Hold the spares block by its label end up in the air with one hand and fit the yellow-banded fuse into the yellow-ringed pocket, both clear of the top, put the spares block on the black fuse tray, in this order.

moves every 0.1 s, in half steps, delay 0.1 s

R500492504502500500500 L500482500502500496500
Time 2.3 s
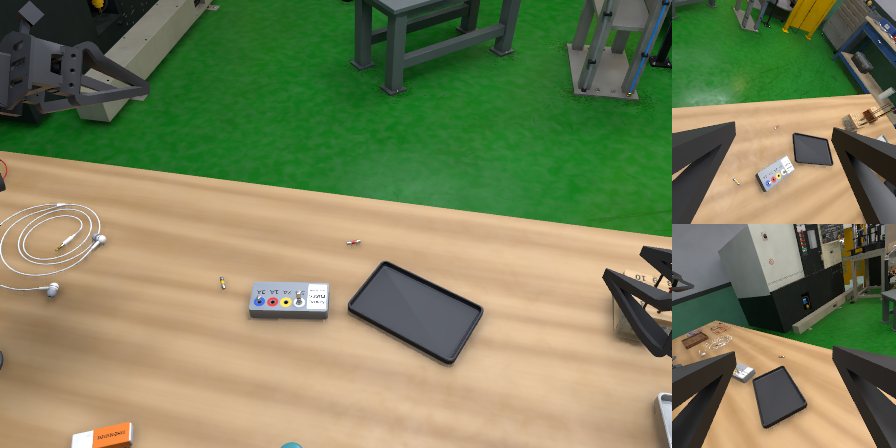C545 R560603329433519572574514565066 L451575368572549549569458441066

R496492502504500498500
R492490502508498496500
R478488503513494487500
R464488502519488479500
R446490503528482466500
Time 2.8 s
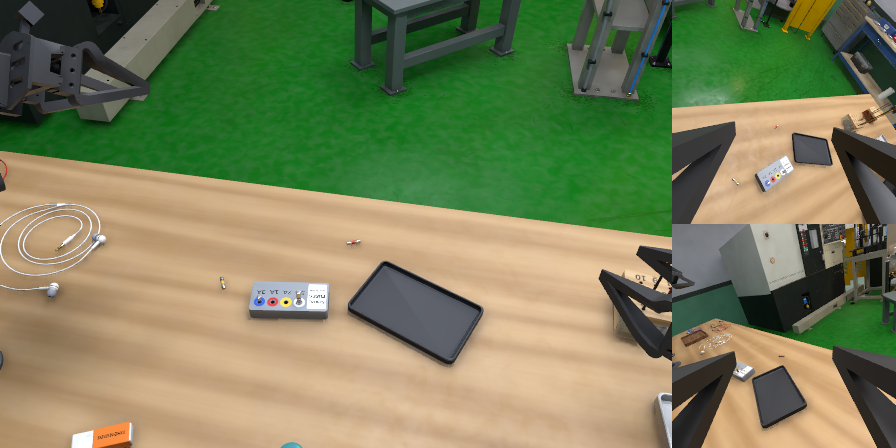C545 R559603329433519572574511566066 L451575367573549548568458441066

R432492506538474456500
R424496508547466445500
R425502512551462441500
R429504516553460441500
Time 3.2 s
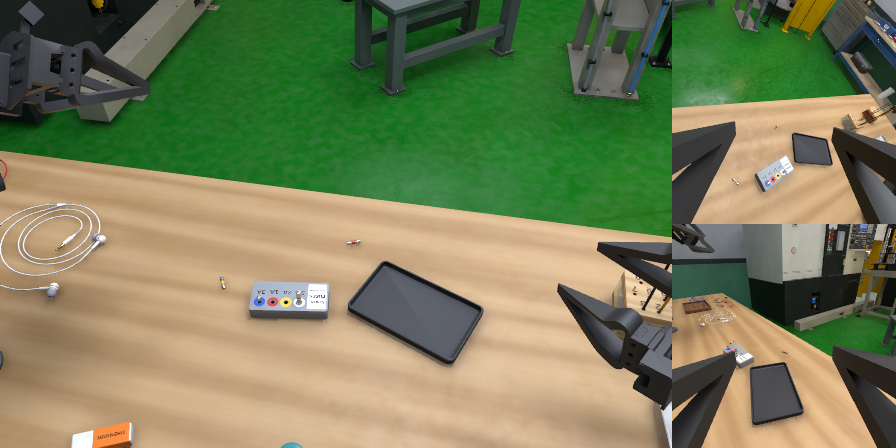C545 R549604328428523566563481575066 L451575367573549548568458441066

R433504518555458441500
R435504522557454443500
R437504521559452445500
R441506525561450447500
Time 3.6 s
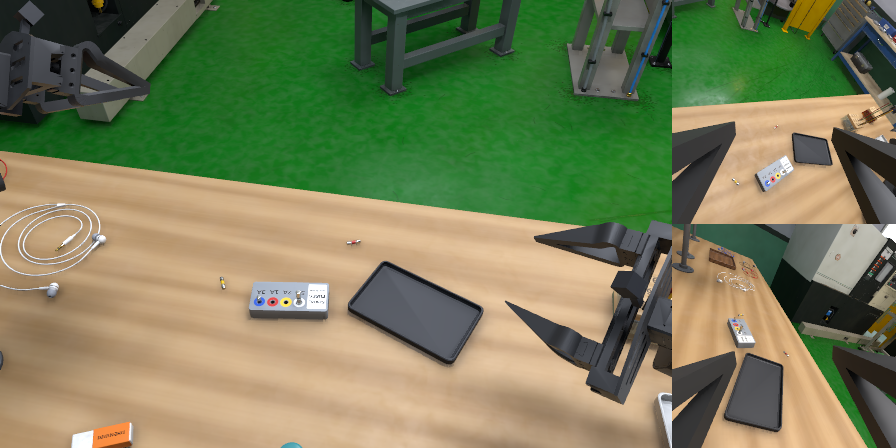C545 R538607330423531555530441575066 L451575367573549548568458441066

R443508527563450449500
R447510527563448451500
R449510527564446453500
R451512527566444456500
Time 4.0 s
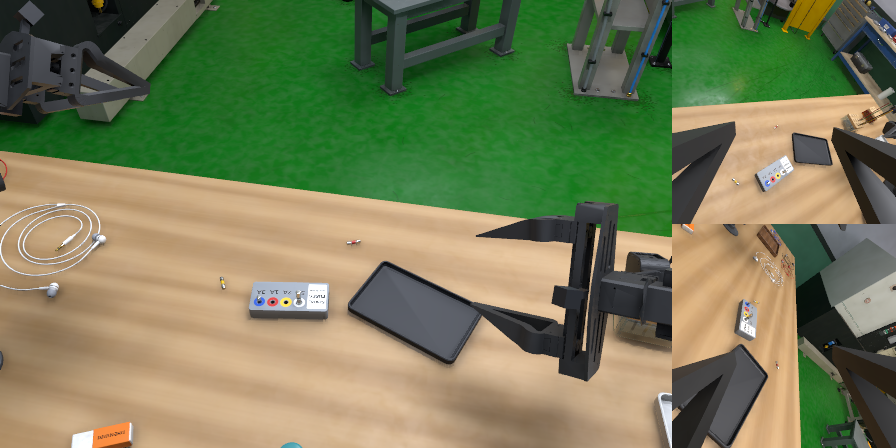C545 R529610333419538544488415551066 L451575367573549548568458441066

R449512527566442458500
R451514527566442462500
R451514527566442464500
R453514529568440466500
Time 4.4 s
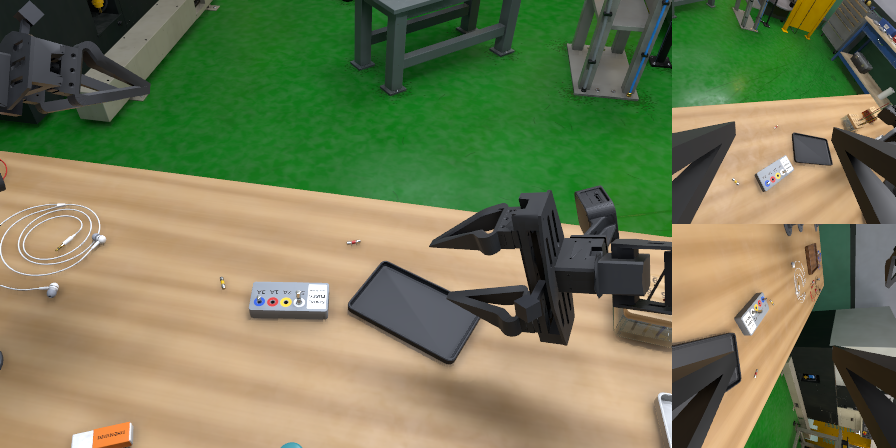C545 R522613336417545532456411510066 L451575367573549548568458441066

R456516530566438468500
R456516532566438468500
R458520534568436470500
R458520534569436474500
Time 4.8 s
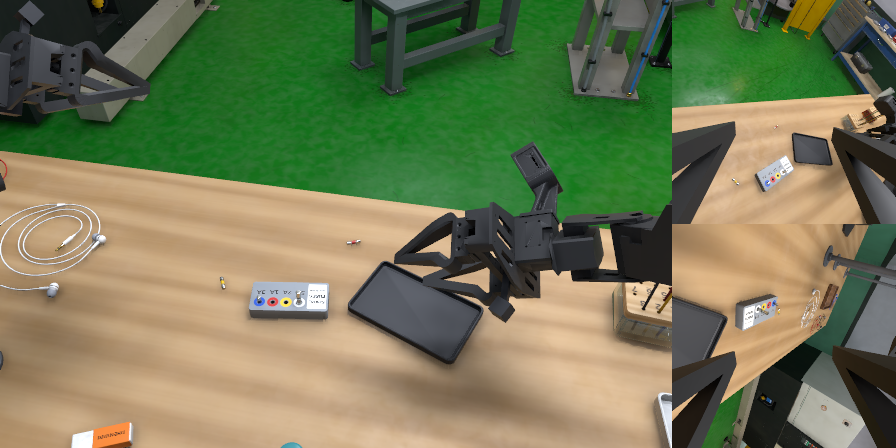C545 R515618340417551521445427461066 L451575367573549548568458441066

R458524534567434476500
R458526536565434478500
R458528540565434480500
R458530542563434483500
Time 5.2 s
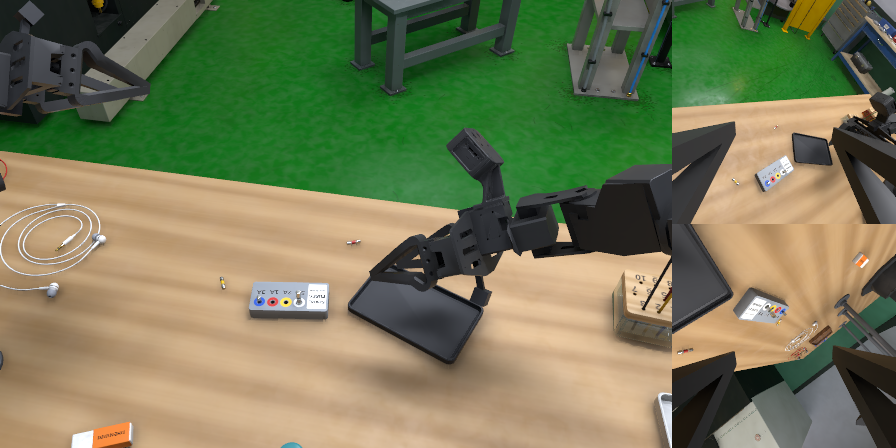C545 R509624345419558511458457420066 L451575367573549548568458441066

R460532542559438485500
R462534542549450489500
R466536544536464494500
R472530540522480497500
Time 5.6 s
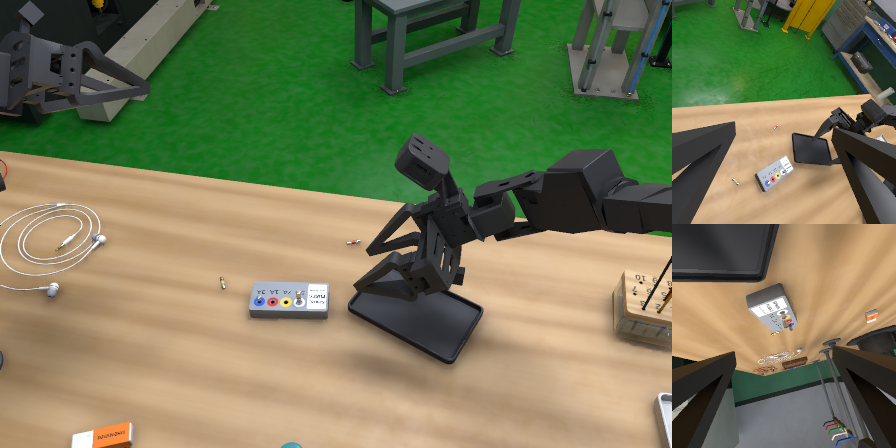C545 R504631351422563503488490401066 L451575367573549548568458441066

R476520531512492501500
R481506523
hold
hold
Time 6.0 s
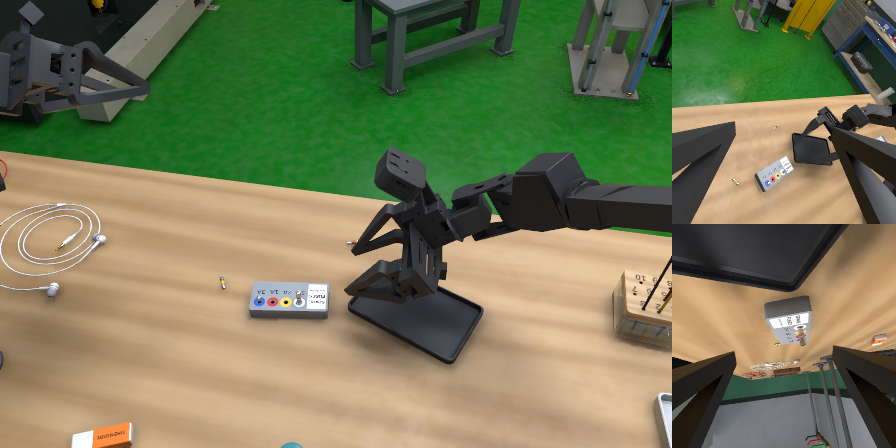C545 R501637356423564502496499400066 L451575367573549548568458441066

hold
R490486509
R484490505504498502500
R476496503506496502500
R464508500508494500500
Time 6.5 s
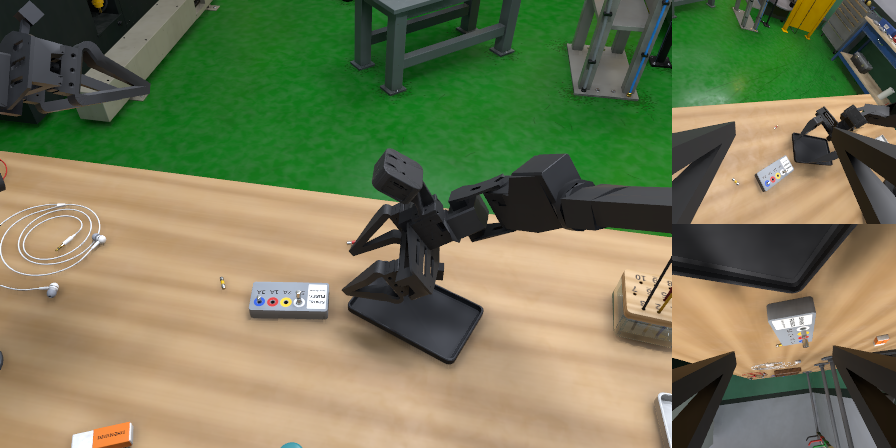C545 R500638356423564502496498400066 L451575367573549548568458441066

R454520498510492499500
R450528497512490497500
R452532497512490497500
R458532500510492499500
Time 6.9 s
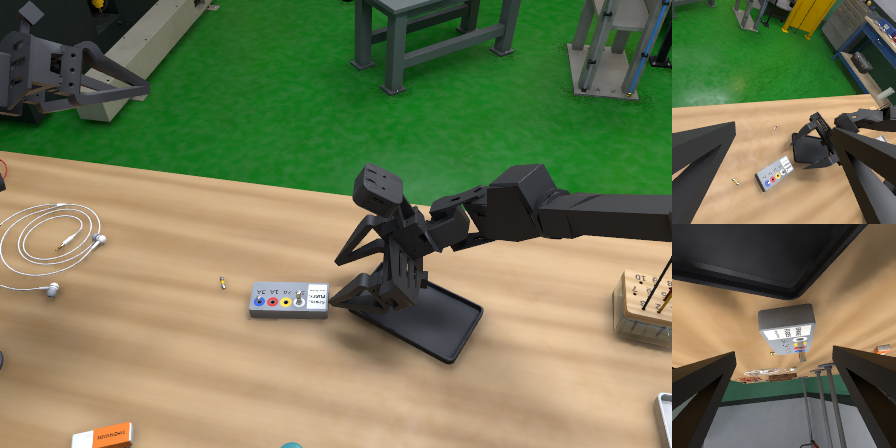C545 R495643355424565500501501400066 L451575367573549548568458441066

R464530504508492500500
R474520507
R480510509506496502500
hold
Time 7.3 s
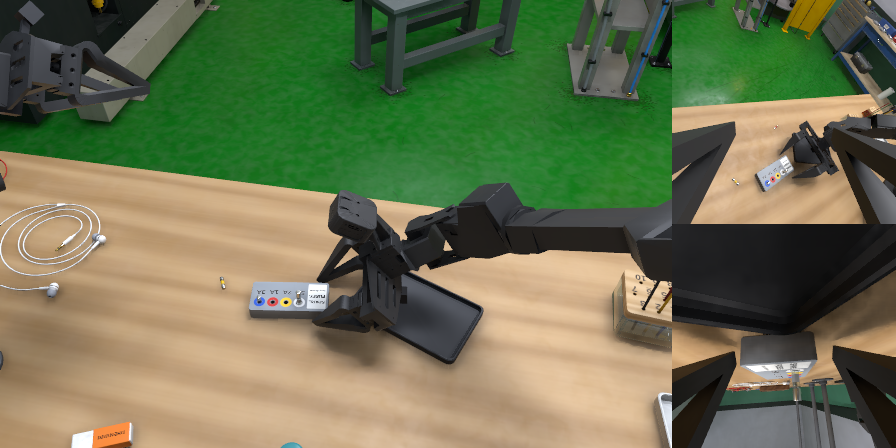C545 R490650353426567498506504400066 L451575367573549548568458441066

hold
R488494505504500502500
hold
hold
R490492503
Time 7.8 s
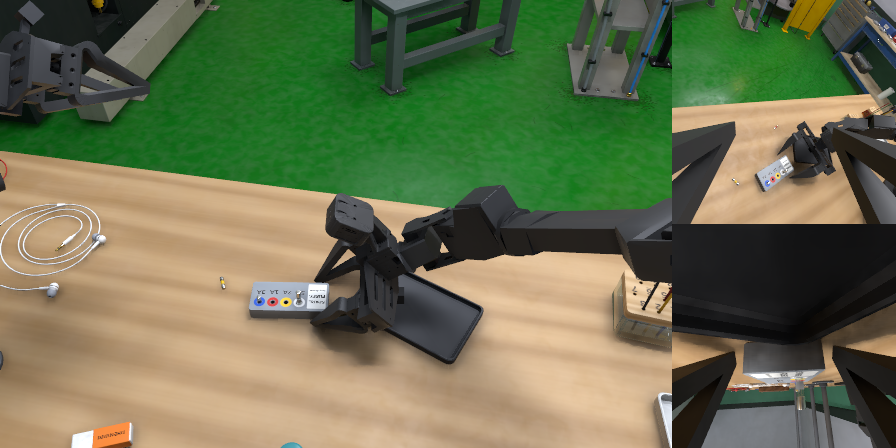C545 R489651354426567499506506400066 L451575367573549548568458441066

R490492503502500502494
R486492503
R484492503
R484492501502500502476
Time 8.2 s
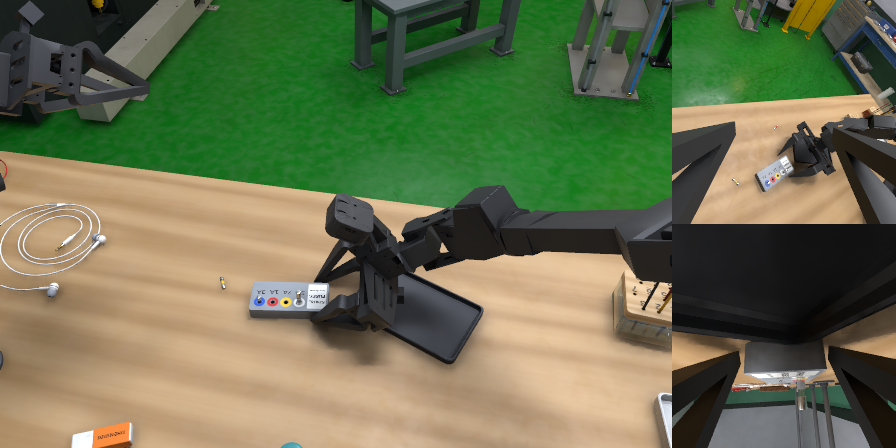C545 R489651354425567499506506400060 L451575367573549548568458441066

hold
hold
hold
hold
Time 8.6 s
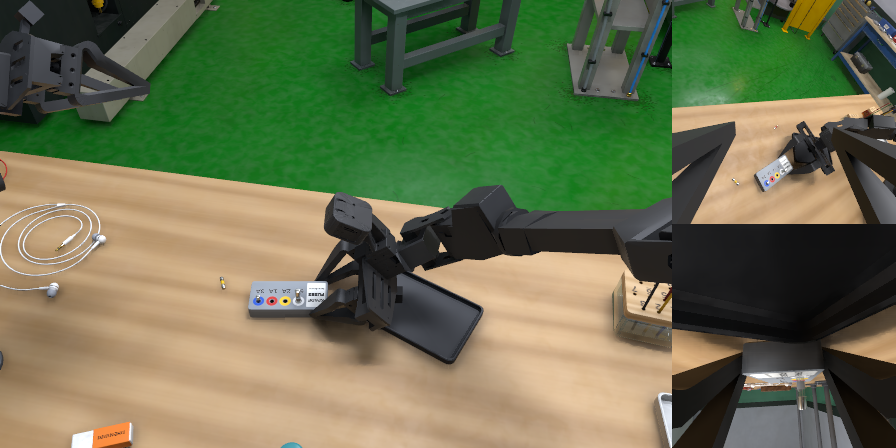C545 R489651355425567500505506400046 L451575367573549548568458441066

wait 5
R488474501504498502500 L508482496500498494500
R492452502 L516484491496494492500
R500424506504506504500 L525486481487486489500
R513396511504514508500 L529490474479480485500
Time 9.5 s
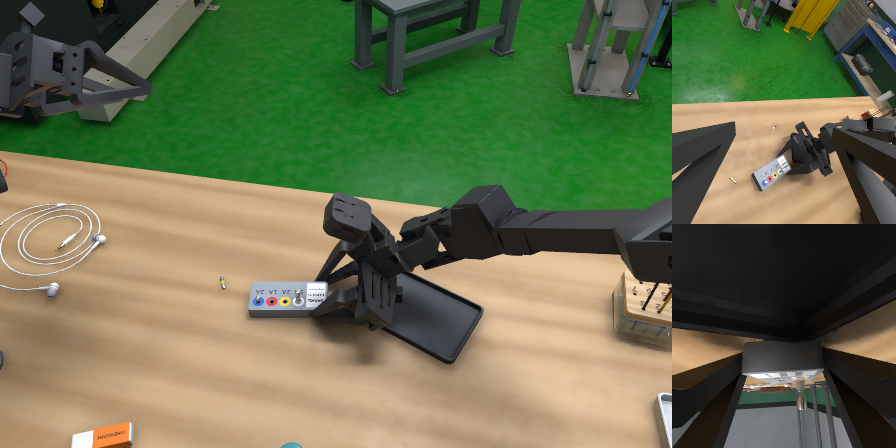C545 R489651354426567499505505400046 L451576367572549549569455444066

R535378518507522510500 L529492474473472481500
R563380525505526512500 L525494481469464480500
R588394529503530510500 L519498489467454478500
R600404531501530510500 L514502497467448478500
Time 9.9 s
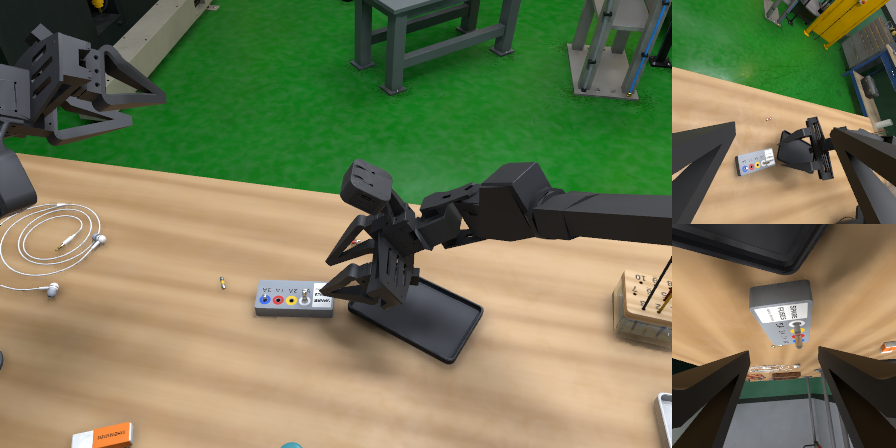C545 R495638356424565507495504400044 L455578363568553551572438468066

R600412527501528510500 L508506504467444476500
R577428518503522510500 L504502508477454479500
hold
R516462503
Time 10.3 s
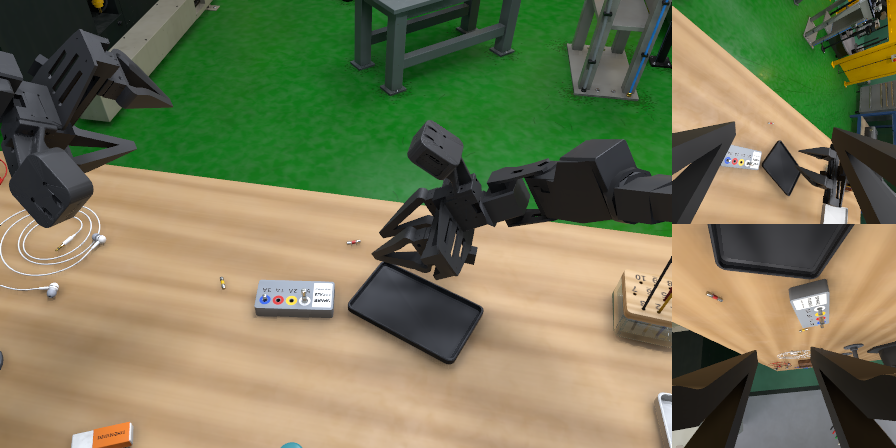C545 R510629360424563517480502402036 L456582362558557559568426505066

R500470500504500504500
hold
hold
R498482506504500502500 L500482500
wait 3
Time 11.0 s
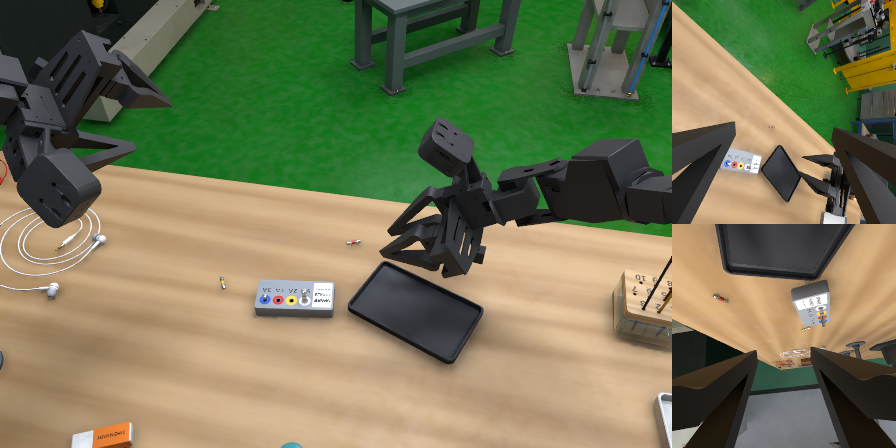C545 R511628360424563517479501402036 L456582363556556560568427505066

hold
R488492505504500502530
R476502503504498502500
R454518498504492500500
R434532494504486500500
R423538490506482498500
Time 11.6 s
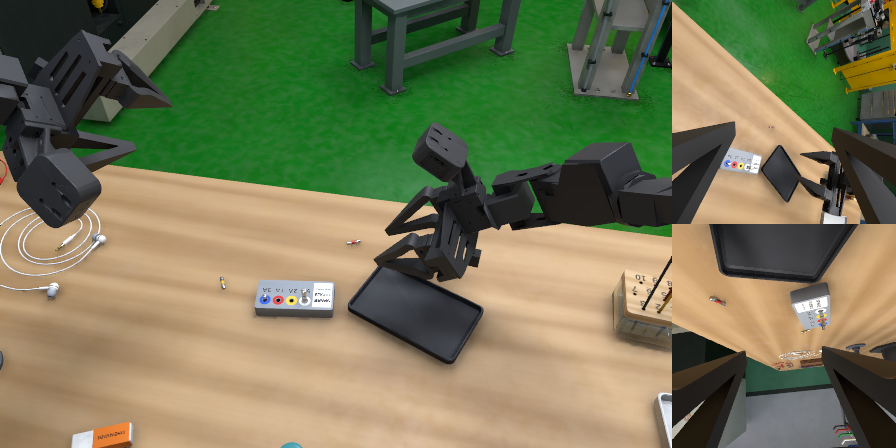C545 R509631359424563516480502402056 L456582363556556560568427505066

R421544488506480498500
R425548488506478498500
R431550490506476498500
R444546493506478498500
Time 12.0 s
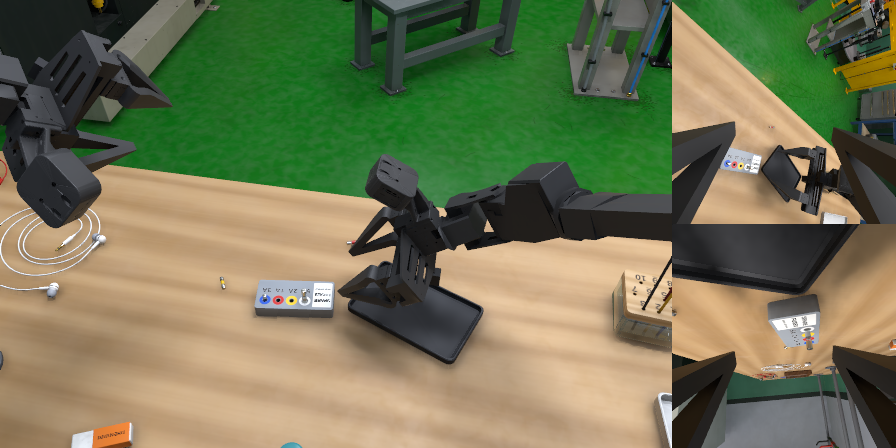C545 R498640356425565509491503400066 L456582363556556560568427505066

R456540496506480498500
R468528500506484500500
R476516503
R484502505504494502500
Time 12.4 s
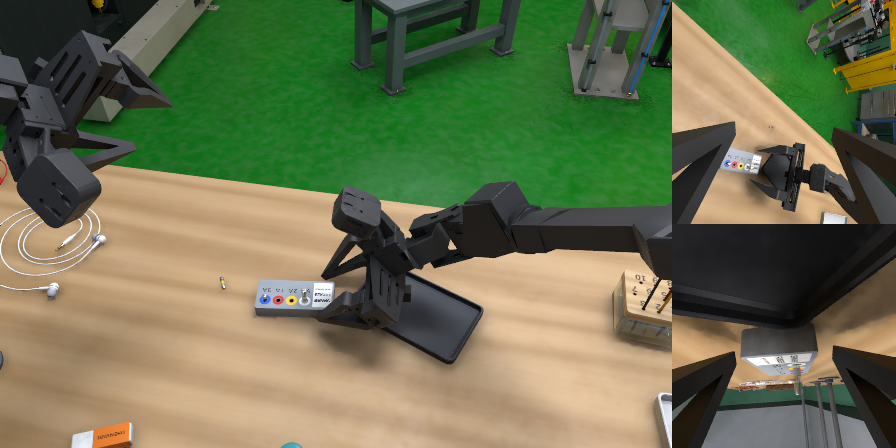C545 R491649354426567501503505400066 L456582363556556560568427505066

hold
hold
hold
R486488505502498502494
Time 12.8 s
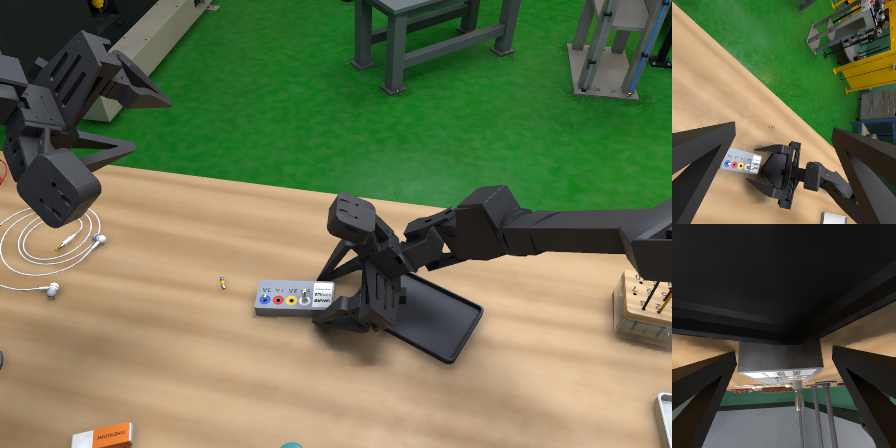C545 R490651354426567500505505400066 L456582363556556560568427505066

R484486505502498502470
hold
hold
hold
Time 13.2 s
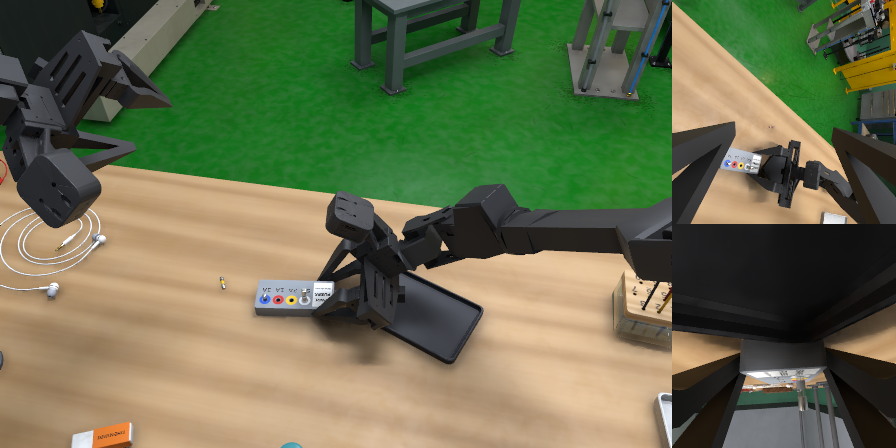C545 R490651355426567500505505400046 L456582363556556560568427505066

hold
hold
hold
hold
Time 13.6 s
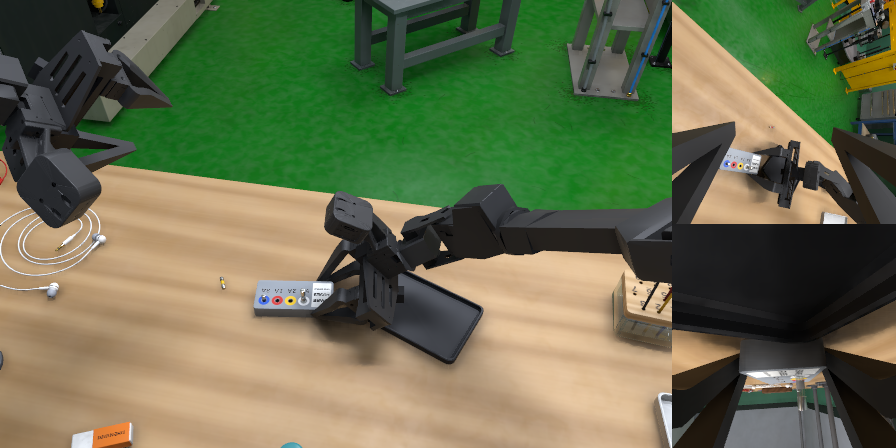C545 R489651355426567500505505400046 L456582363556556560568427505066

hold
hold
R488470505504498504500 L504484500498494494460
R488454509506500504500 L508486500493488490460
R491436511506502506500 L512492497487474483460
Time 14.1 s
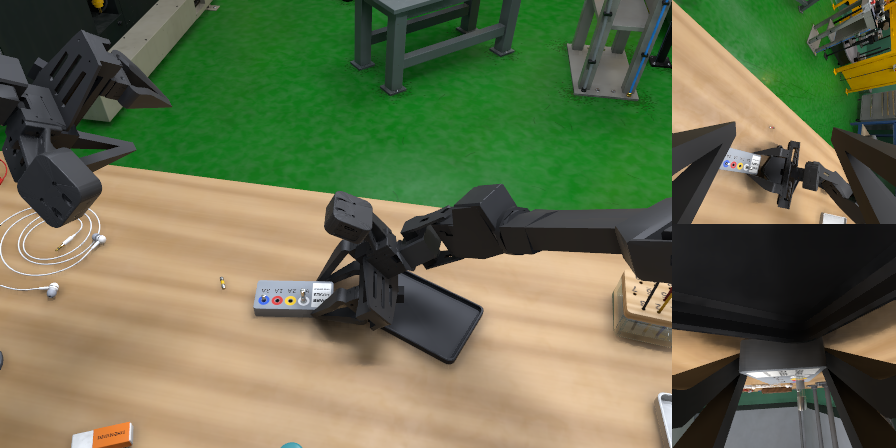C545 R489651355426567500505505400046 L456582363556557561567426507061

R495418512506506506500 L516496497481460475464
R505402516506510508500 L514500495474448469500
R517398517506514508500 L514506495472440465500
R533404518506518508500 L512510495472434461500
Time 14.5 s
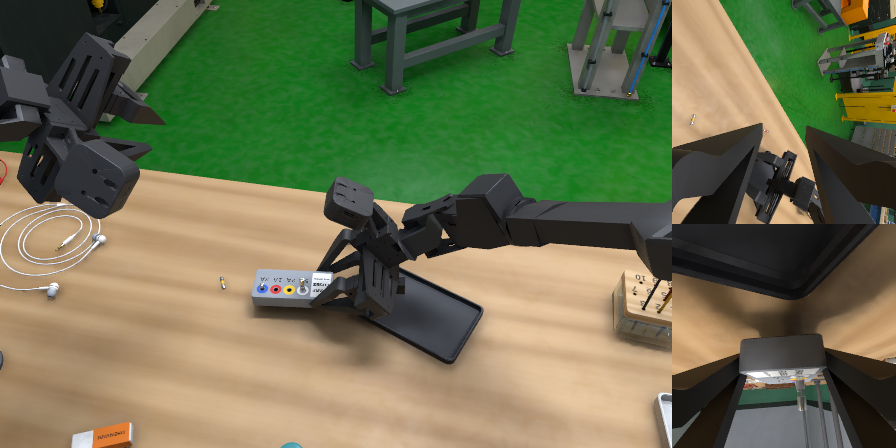C545 R490645355426567502501504400046 L457585362548559565552421533025

R545410522505520510500 L512514495474430459500
R551416523505520510500 L512518495478430459500
R553424521503518510500 L514522497480430459500
R555428519503518510500 L512526497482428457500
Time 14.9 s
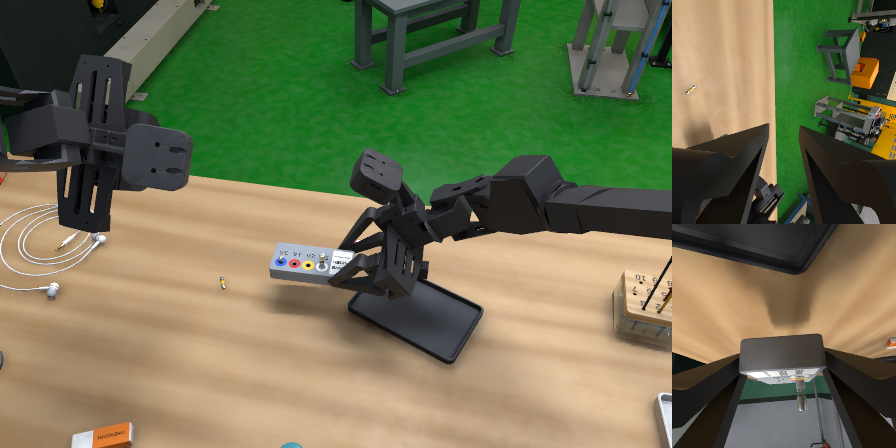C545 R497636357425566508492503400046 L459591361533562571513422561020

R557430517503516510500 L512528497484428457500
R557432517504516508500 L510528497486428455500
R557434517504518508500 L510530497488428455500
R553436517504520508500 L510532497492428454500
